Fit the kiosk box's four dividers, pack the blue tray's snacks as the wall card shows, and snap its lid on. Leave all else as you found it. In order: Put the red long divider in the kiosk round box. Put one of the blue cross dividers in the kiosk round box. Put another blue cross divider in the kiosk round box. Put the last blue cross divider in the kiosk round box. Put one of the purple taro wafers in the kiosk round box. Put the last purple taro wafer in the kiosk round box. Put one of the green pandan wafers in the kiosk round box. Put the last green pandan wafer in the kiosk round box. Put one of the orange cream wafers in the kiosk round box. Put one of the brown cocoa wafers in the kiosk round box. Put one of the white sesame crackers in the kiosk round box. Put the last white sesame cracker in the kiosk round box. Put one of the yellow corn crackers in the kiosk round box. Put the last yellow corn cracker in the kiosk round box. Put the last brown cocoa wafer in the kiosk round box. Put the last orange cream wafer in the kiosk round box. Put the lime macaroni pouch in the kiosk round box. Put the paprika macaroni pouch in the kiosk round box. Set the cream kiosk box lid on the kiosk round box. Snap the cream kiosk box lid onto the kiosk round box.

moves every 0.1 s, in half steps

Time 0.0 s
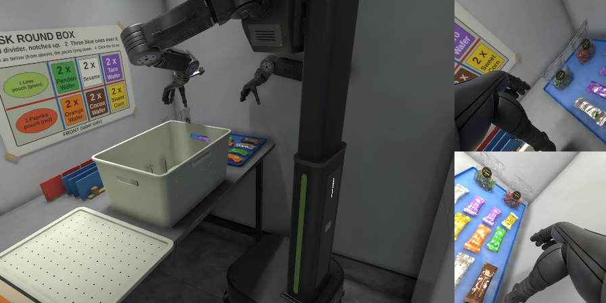C524 R523593607500600500424500564081t513490603i518589604m503590605r489590602l476588586e609556562 L444582565500600500576500435080t513510603i518411604m503410605r489410602l476412586e437516481

R502500498 L502498498m500501500r500501500
R513518479502504504500 L481484487502498504500t500494501i500506501m500506500r500506500l500504502
R529546448504508508500 L450462469504496508500t500489501i500511501m500512500r500512500l500509504
R545572417509512511500 L417444453509494511500t500489501i500513501m500512500r500512500
R554588398509512513500e548454379 L398436444509494511500t500488500i500511500m500512500r500512500
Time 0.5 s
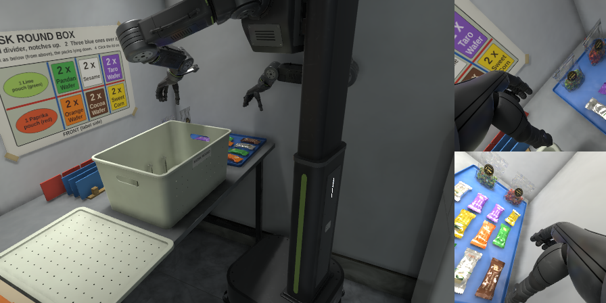C524 R527600600496600503427495568081t513490603i518589604m503590605r489590602l476588586e613554554 L436577561496600502577504437064t513500605i518423606m503422605r490422602l476420589e436513476

R559592392509508513500e543448381 L386440445507496512500t500488500i500511500m500512500r500512500l501507502
R564594396509504511500e531446388 L381444449t500488500i500511500m500512500r500512500l501511502
R570594399507500510500e520446397 L375454458500498504500t500488500i500511500m500512500r500512500l500515502
R576594403504494508500e512448409 L369462462t500489500i500512500m500512500r500512500l500514501
R582592407502486506500e516454435 L365470462498494498500t500490500i500511500m500511500r500511500l500512500
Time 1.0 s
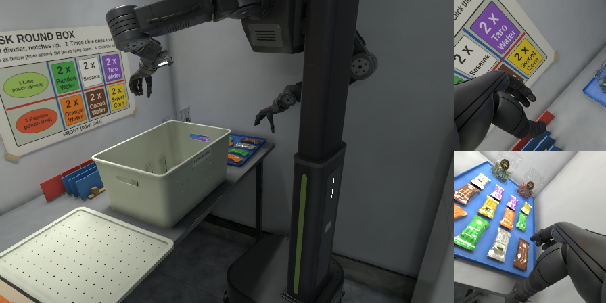C524 R539619580489599508428487568081t513490603i518589604m503590605r489590602l476588586e619544532 L411567552493600504578508438029t513482605i518441606m503441605r490441602l477438592e435504464

R591588412500478502500 L365476460496490494500t500491500i500506500m500505500r500505500l500504500
R597584420498470498500 L365480456495482490500t500497500i500504500m500504500r500503500l500505500
R602578431496462494500 L367482454495474488500m500501500e493476514
R609576441494458492500 L395488460497474490500t500495498i500505499m500503499
R613576451491462489500 L436490474498480494500t500498500i500501500m500501500r500501500
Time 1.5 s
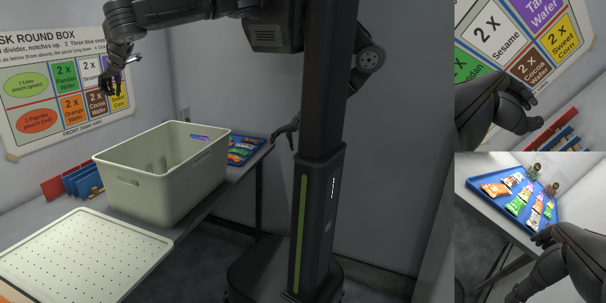C524 R558635565490599504414489551081t513490603i518589604m503590605r489590602l476588586e625538530 L386564544500600501586501449015t513475604i518448605m503447605r490445602l477444592e434499464

R620578458489472485500
R624580464489484483500 Li500498500
R624582470489496481500 L500498498
R623582474489506481500
R621584480489516479500
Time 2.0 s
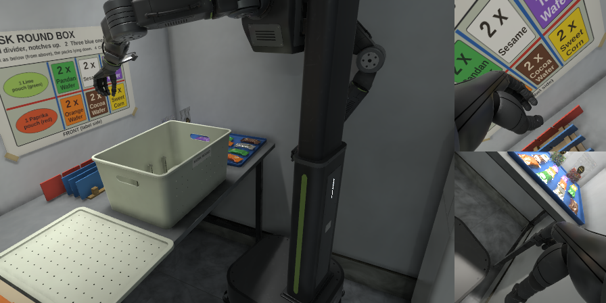C524 R582651558501600496410502544081t513490603i518589604m503590605r489590602l476588586e628539536 L384564543500600500587500452016t513475605i518446605m503447605r490446602l477444592e434499465

R621584484489524477500
R622586488488532475500
R622586490488538475500
R598570492491534479500
R562542494
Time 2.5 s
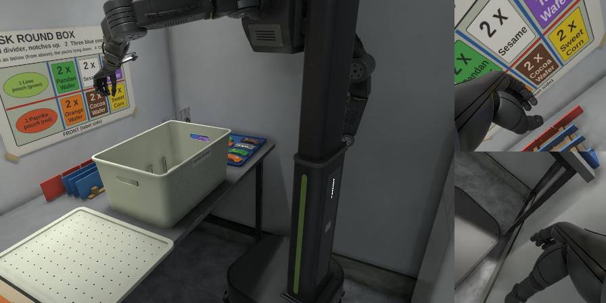C524 R605667555514598487423519561081t513490603i518589604m503590605r489590602l476588586e619547538 L384564543500600500587500452016t513475605i518446605m503447605r490446602l477444592e434499465

hold
R510506499
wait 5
L504498500
hold
hold
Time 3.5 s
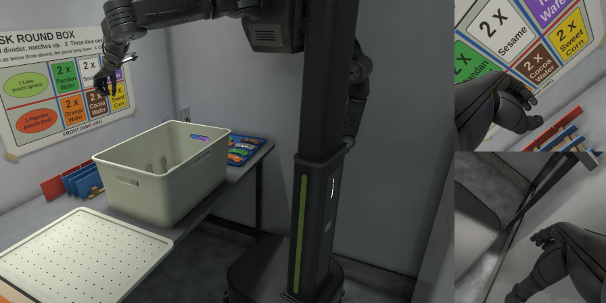C524 R607669555516598486425521563081t513490603i518589604m503590605r489590602l476588586e617548538 L384564543500600500587500452016t513475605i518446605m503447605r490446602l477444592e434499465

hold
B500501500
B500508498
L502498500 B500521496
B501535493
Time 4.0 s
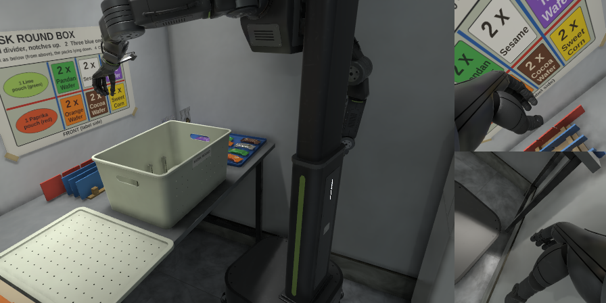C524 R604669551515598486426521564081t513490603i518589604m503590605r489590602l476588586e615548535 L382563542499600499587500451016t513475605i518446605m503447605r490446602l477444592e432499463

B501547491
B501554490
B501557489
B502554490
R504502504500500500500 B501548491
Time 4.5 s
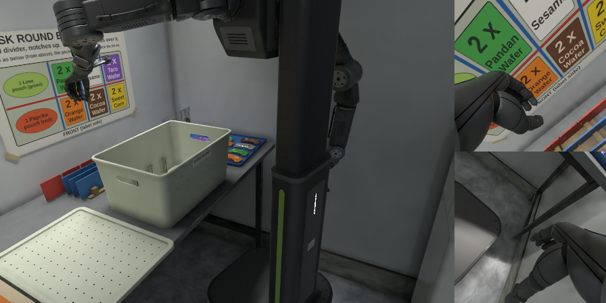C524 R586668528515598486428521566081t513490603i518589604m503590605r489590602l476588586e598548514 L363564525500600500585500448016t513475605i518446605m503447605r490446602l477444592e412499448

R504502504 B501539493
B500526495
B500512497
hold
hold
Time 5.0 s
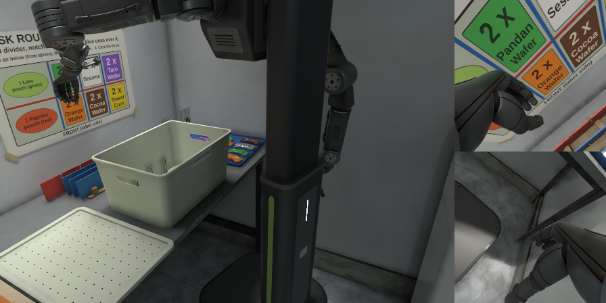C524 R581669521515598486429521567081t513490603i518589604m503590605r489590602l476588586e590548504 L358564522500600500585500447016t513475605i518446605m503447605r490446602l477444592e404499442

hold
hold
hold
hold
hold
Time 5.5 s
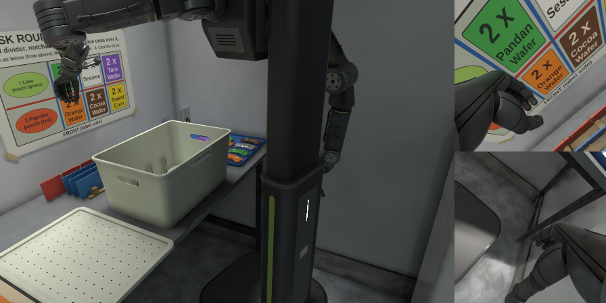C524 R581669521515598486429521567081t513490603i518589604m503590605r489590602l476588586e590548504 L358564522500600500585500447016t513475605i518446605m503447605r490446602l477444592e404499441

hold
L504498502
R502510500e500510500 L502508500e500510500
R502526500e500526500 L502526500e500526500
R500548500e496548502 L502546500e500544500
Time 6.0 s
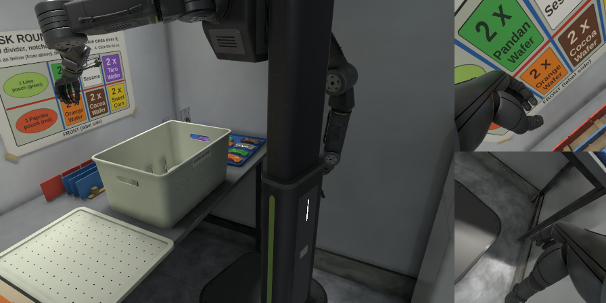C524 R581671521515598486429521567081t513490603i518589604m503590605r489590602l476588586e590550504 L358566522500600500585500447016t513475605i518446605m503447605r490446602l477444592e404500442

R502562500e492562504 L502560500e500558502
R502568500e490568507 L502566500e500562502
R502564500e494564504 L502562500e500562500
R502550500e508550496 L502548500e500556498
R500530500e511530491 L502528500
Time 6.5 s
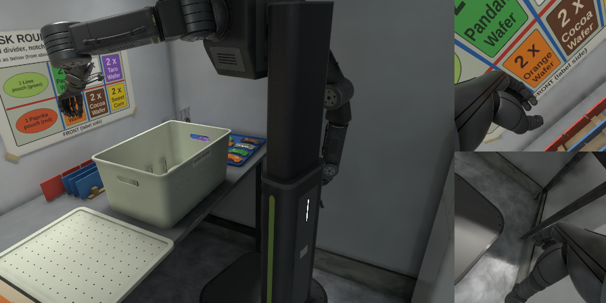C524 R581683521515598486429521567081t513490603i518589604m503590605r489590602l476588586e589562505 L358578522500600500585500447016t513475605i518446605m503447605r490446602l477444592e404512442

Re512514493
hold
hold
hold
hold
L494538496
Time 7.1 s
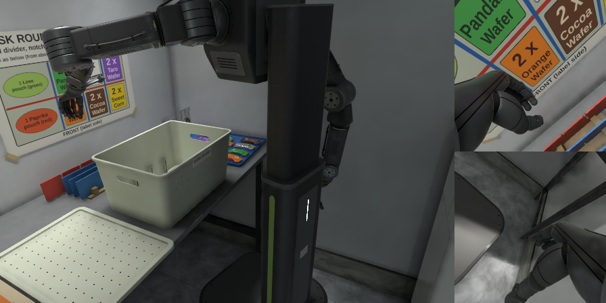C524 R581684521515598485429521567081t513490603i518589604m503590605r489590602l476588586e590563504 L358579522500600500585500447016t513475605i518446605m503447605r490446602l477444592e404514441

L486580493
L483618491
L486636493
L490644493500498500500e513566549
R502502500 L492640495e517566555
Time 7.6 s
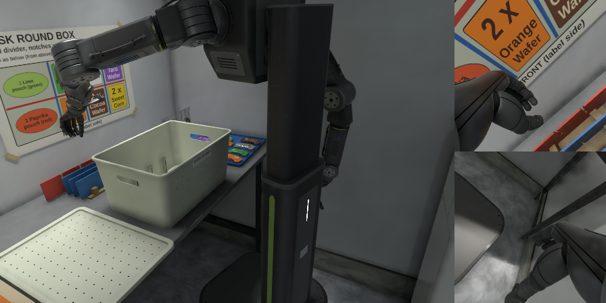C524 R581684521515598485429521567081t513490603i518589604m503590605r489590602l476588586e590563504 L355600521501600500585499447016t513475605i518446605m503447605r490446602l477444592e405523447

L496602496
L500558498
hold
hold
hold
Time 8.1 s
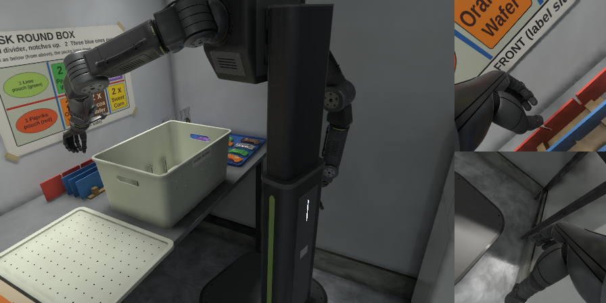C524 R581684521515598485429521567081t513490603i518589604m503590605r489590602l476588586e590564504 L354613520500600500585499447016t513475605i518446605m503447605r490446602l477444592e407530453

hold
L504528506
L507556510
L507572512
L506568508
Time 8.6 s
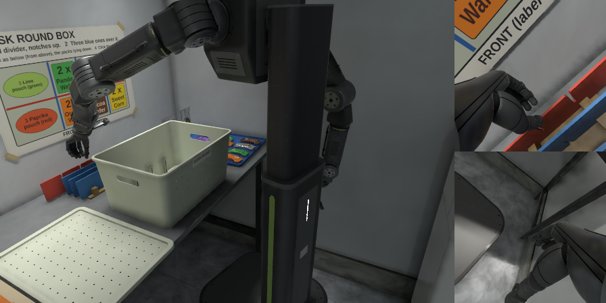C524 R581684521515598485429521567081t513490603i518589604m503590605r489590602l476588586e590564504 L355621521501600500585499447016t513475605i518446605m503447605r490446602l477444592e409534457

L504556504
L502544502
L502530500
hold
hold
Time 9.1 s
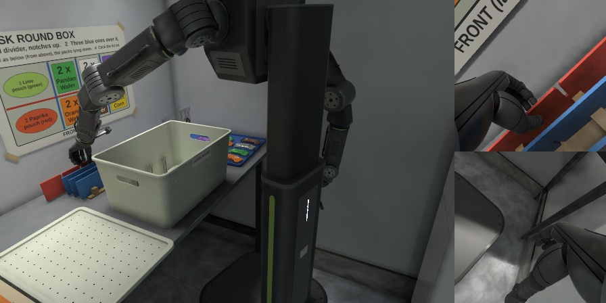C524 R581684521515598485429521567081t513490603i518589604m503590605r489590602l476588586e590564504 L355628522500600500585500447016t513475605i518446605m503447605r490446602l477444592e412540463

Lt500496500i500502500m500503500r500503500l500503500
Lt500494500i500505500m500505500r500505500l500506500
Lm500505500r500505500
Lt500495500i500505500m500506500r500505500l500506500
Lt500495500i500505500m500506500r500505500l500506500
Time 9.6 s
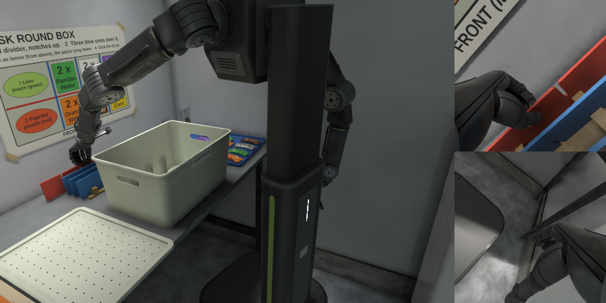C524 R581684521515598485429521567081t513490603i518589604m503590605r489590602l476588586e590564504 L355628522500600500585500447004t513469605i518452605m503453606r490452602l477451592e412540463

Lt500495500i500505500m500506500r500506500l500506500
Lt500497500i500506500m500503500r500505500
Lt500495498i500502499m500502499r500506500l501504500
Lt501491496i500502498m500502498
Lr500502499
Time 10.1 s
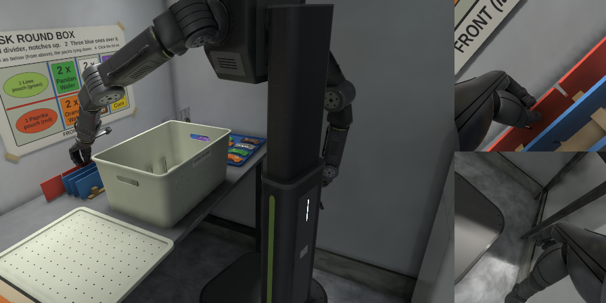C524 R581684521515598485429521567081t513490603i518589604m503590605r489590602l476588586e590564504 L355628522500600500585500447000t513468605i518455606m503456606r489458603l477458592e412540463

Lt500492497m500501499r500503499
hold
hold
L502478500
L502454500
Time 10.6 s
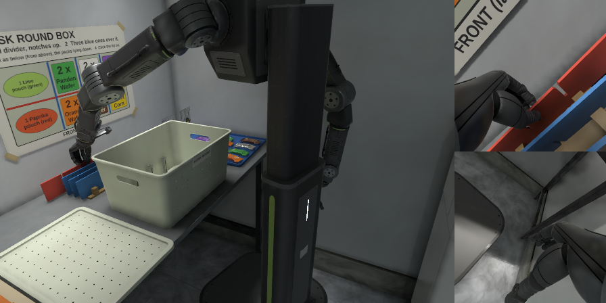C524 R581684521515598485429521567081t513490603i518589604m503590605r489590602l476588586e590564504 L355627522500600500585500447001t513468605i518454605m503455605r488458604l477458592e412540463

L502424500e471452454
L502404498e469440448
L502388498e469434446
L502386498e475436449
L502412500i499505499r501501499
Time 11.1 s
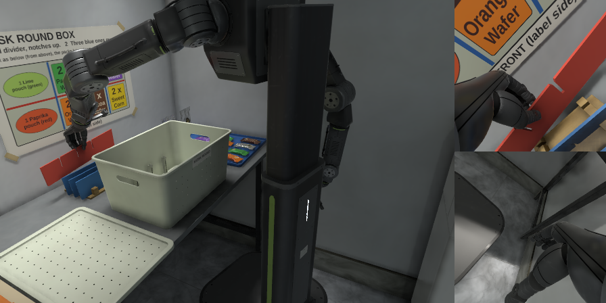C524 R581684521515598486429521567081t513490603i518589604m503590605r489590602l476588586e590564504 L355609522500600500585500448001t513467604i518453605m503456605r489460603l477458592e407529453

hold
hold
L502492500
hold
hold
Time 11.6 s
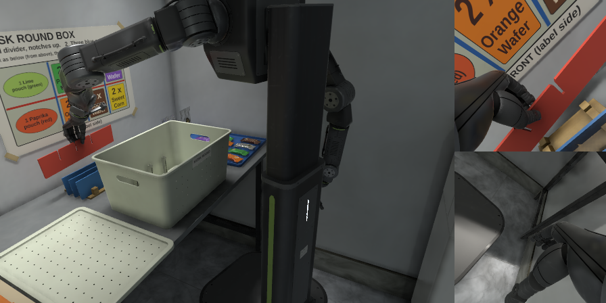C524 R581684521515598485429521567081t513490603i518589604m503590605r489590602l476588586e590564504 L355605522500600500585500447000t513468604i517453606m503456605r489459603l477458592e406526450

L502450500
L502404500
L504364500
L508354498500504500500
L522368493500516500500e495440448
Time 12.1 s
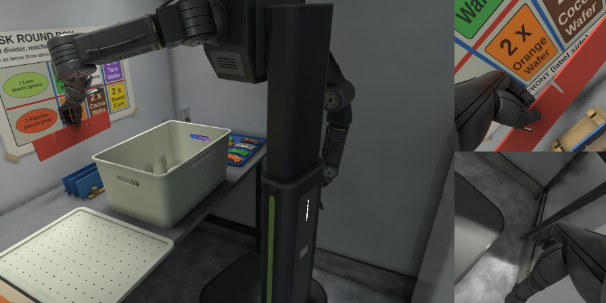C524 R581684521515598486429521567081t513490603i518589604m503590605r489590602l476588586e590564504 L355585522500600500585500447000t513468604i517453606m503456605r489459602l477458592e404518445

L535392488500532500500e499446446
L547428485500544500500
L551456485500550498500
L553478485500552498500
L553490485500554498500
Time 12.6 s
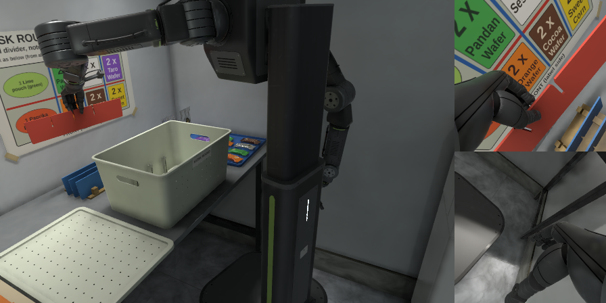C524 R581684521515598486429521567081t513490603i518589604m503590605r489590602l476588586e590564504 L364573519500600500566500425000t513468604i517453606m503456605r489459602l477458592e405511434

L553494485500554500500
L551496485500554500500
L551498485500554500500
L551498485500554498500
L551500485500554498500
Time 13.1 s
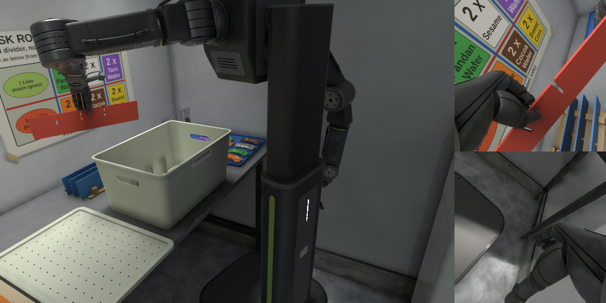C524 R581684521515598486429521567081t513490603i518589604m503590605r489590602l476588586e590564504 L373573516500600500534500406000t513468604i517453606m503456605r489459602l477458592e407510428

L549498485500554498500
L549498485500554500500
L549498485500554500500
L551498485500554500500t499494498
L551500485500552498500
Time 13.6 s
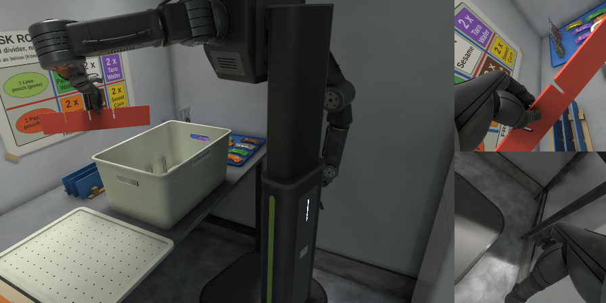C524 R581684521515598486429521567081t513490603i518589604m503590605r489590602l476588586e590564504 L382573513500600500499500400000t513468604i517453606m503456605r489459602l477458592e408510424

L551498487500552498500
L551498487500554498500
L553498485500554500500
L553498485500554500500e500500500
L553498485500552500500e498496502
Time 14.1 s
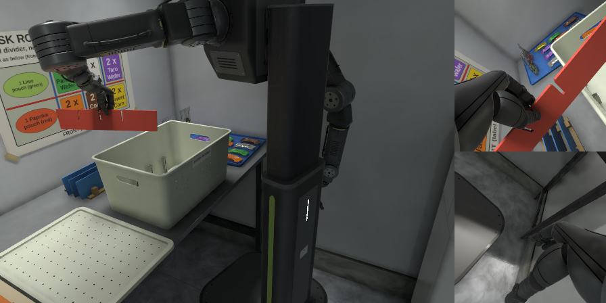C524 R581684521515598486429521567081t513490603i518589604m503590605r489590602l476588586e590564504 L392573510500600500463500407000t513468604i517453606m503456605r489459602l477458592e409511423

L553498485500552498500
L553498485500554498500
L553500485500554498500
L553500485500554500500
L553500485500552500500
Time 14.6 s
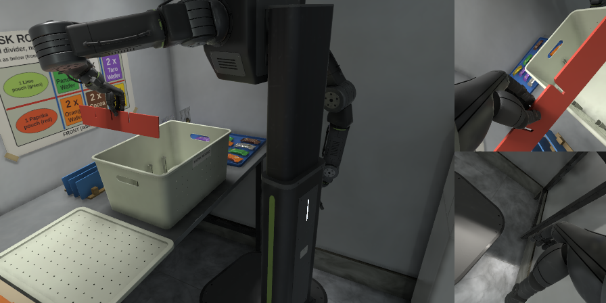C524 R581684521515598485429521567081t513490603i518589604m503590605r489590602l476588586e590564504 L402573506500600500433500426000t513468604i517453606m503456605r489459602l477458592e408511424

L553498485500552500500
L551498485498552500500
L551498485498554500500
L551498485498554500500
L551498485500554498500i500505498m501500500r500502499
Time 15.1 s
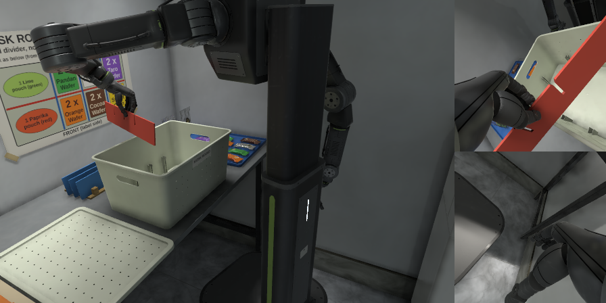C524 R581684521515598486429521567081t513490603i518589604m503590605r489590602l476588586e590564504 L412573503499600500411499455000t513468604i517453606m503456605r489459602l477458592e408512426

L551498487500552498500
L549498485500552498500e493498518
L549498485500552500500e491492523
L549498485500552500500e490484527
L549498487498552500500e488478529
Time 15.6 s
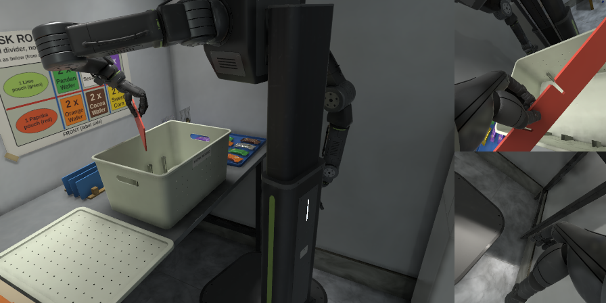C524 R581684521515598486429521567081t513490603i518589604m503590605r489590602l476588586e590564504 L422573500500600500401500489001t513468604i517454605m504455605r489460602l477458592e406512430

L549498487498552500500e486470535
L549498487498554500500e486468537
L549498485500554500500m499502499e487464541
L549498485500554500500e487460543
L549498485500552500500e487460547
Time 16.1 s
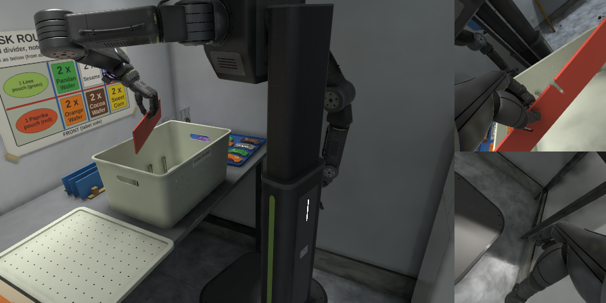C524 R581684521515598485429521567081t513490603i518589604m503590605r489590602l476588586e590564504 L431573497500600500403500525000t513468604i517454605m503456605r489460602l477458592e404506437

L549498485500552500500e491456551
L551498483498552500500e492454557
L551498483498552500500e494452559
L551498483498552500500e496464556
L549498483500550498500e500478556
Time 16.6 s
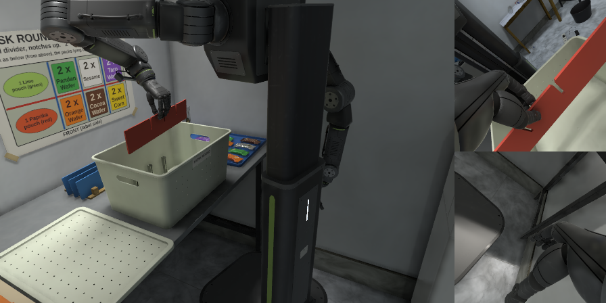C524 R581684521515598485429521567081t513490603i518589604m503590605r489590602l476588586e590564504 L441573494499600500418500558000t513468604i517454605m503456605r489460602l477458592e402497447

L537498488500536498500e501490540
Le499494520
hold
hold
L502500500
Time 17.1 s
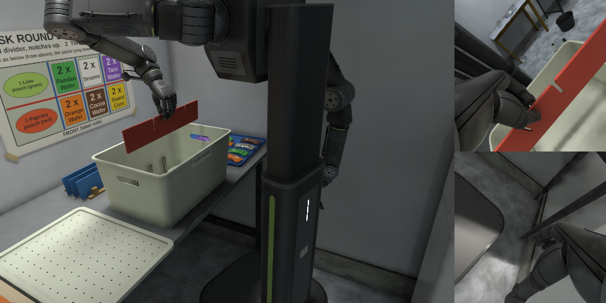C524 R581684521515598486429521567081t513490603i518589604m503590605r489590602l476588586e590564504 L444573493500600500426500567000t513468604i517454605m503456605r489460602l477458592e402495452

hold
L502522496
L499564488498498500500
L499606486498496500500
L499632488e500568532
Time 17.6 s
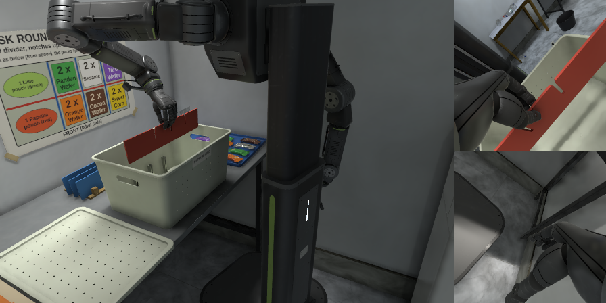C524 R581684521515598485429521567081t513490603i518589604m503590605r489590602l476588586e590564504 L444584492501600499425501566000t513468604i517454605m503456605r489460602l477458592e402500453

L500638494
L500636496
L500618498e512582525
L502592498e511568511
L502564498e510552505
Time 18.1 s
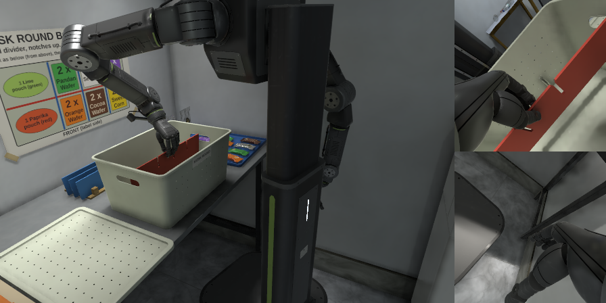C524 R581684521515598485429521567081t513490603i518589604m503590605r489590602l476588586e590563504 L444608491501600498425502566000t513468604i517454605m503456605r489460602l477458592e403515460

L502546498
L502536498
L502532500
L502526500
hold
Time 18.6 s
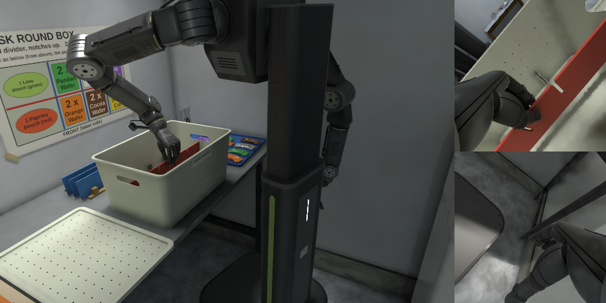C524 R581684521515598485429521567081t513490603i518589604m503590605r489590602l476588586e590564504 L444615491500600499425501566000t513468604i517454605m503456605r489460602l477458592e405521461

hold
hold
hold
L500520500
L500540500
L502556500e514546503
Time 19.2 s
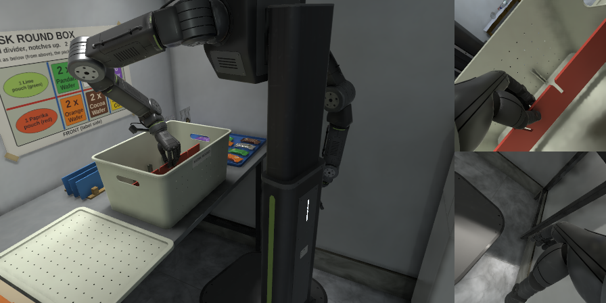C524 R581684521515598485429521567081t513490603i518589604m503590605r489590602l476588586e590564504 L444618491500600499425501566000t513468604i517454605m503456605r489460602l477458592e406523462

L502562500e518552505
L502564500
L502560498
L502544498
hold
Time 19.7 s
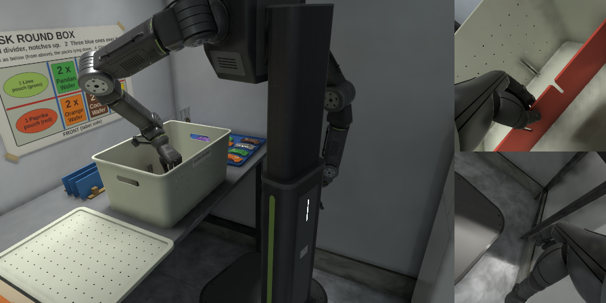C524 R581684521515598485429521567081t513490603i518589604m503590605r489590602l476588586e590564504 L444630491501600499425501566000t513468604i517454605m503456605r489460602l477458592e409533463

hold
hold
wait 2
Lt499497499i500502499r500501500
Lt500501500i500501500m500501500r500501500
Li500499500m500499500r500499500l500499500
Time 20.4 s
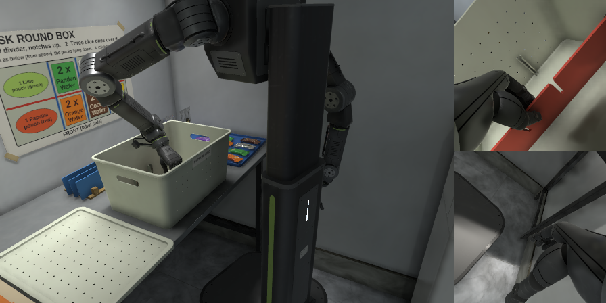C524 R581684521515598485429521567081t513490603i518589604m503590605r489590602l476588586e590564504 L444631491500600499425501566002t513470605i518454605m503457605r489460602l477458592e409533463

L500502500t500501500i500498500m500498500r500498500l500498500
Lt500501500i500497500m500496500r500497500l500497500
Lt500503500i500497500m500496500r500496500l500496500
Lt500505500i500494500m500492500r500491500l500490500
Lr501492500l500488500
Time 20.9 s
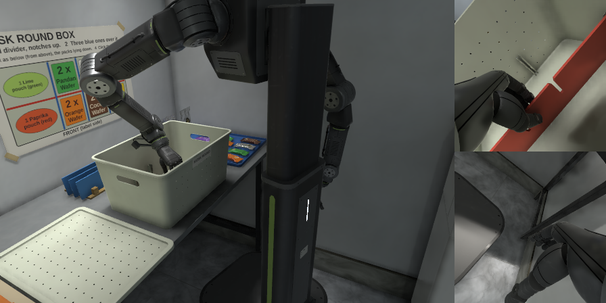C524 R581684521515598485429521567081t513490603i518589604m503590605r489590602l476588586e590564504 L444631491500600499425501566011t513474605i518449605m503450605r489453602l477451592e410534464

Lr501492500l499491500
Lr500494500l500496500
L502474500
L502430500
L502386500e470430470
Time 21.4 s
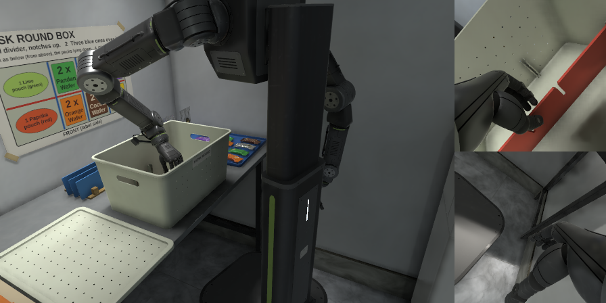C524 R581684521515598485429521567081t513490603i518589604m503590605r489590602l476588586e590564504 L444626491500600499425501566016t513475605i518447605m503447605r489446602l477445592e408531463

L500358500e468414462
L500348498e471410458
L502346498e477412455
L496350500498494500500e483416451
L486356505498484500500e489416455
